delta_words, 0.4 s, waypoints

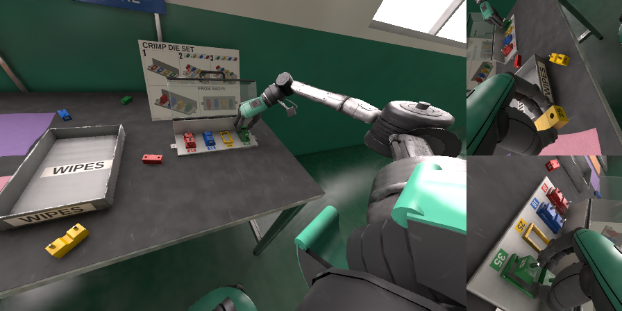R 95 354 545, -9 97 23, -94 -1 -34, 18, tips 15 31 124, 24 63 125, 7 64 125, -10 42 56, -22 42 51. L -461 272 25, -14 97 22, -85 0 -52, 18, tips 15 -30 124, 23 -62 125, 4 -62 125, -11 -43 56, -22 -42 51. Base. Head -37 33. Camera 405, 10 68 72, 99 -14 0

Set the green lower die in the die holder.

R down 3 away 1 tipaway 0 close 15t506536483i497481493m498482491r500501500l501499500 L right 1 up 1 near 1 cw 1 close 14t505463483i497520492m501519490r500500500l501501501 B500500500
